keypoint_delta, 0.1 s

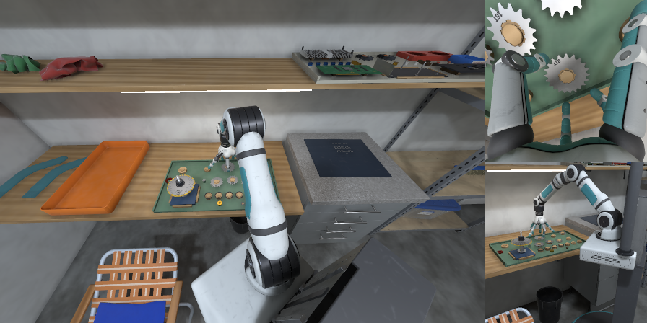R -90 721 702, 0 100 0, -10 0 99, 94, tips 0 -55 147, 112 -36 130, 32 44 147, -32 44 146, -108 -35 134. Base. Camera 781, 0 71 70, 100 0 0

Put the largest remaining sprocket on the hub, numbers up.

R499508500501500495500500504t500500501i502499498m500500499r500499501l497499498 B500500500
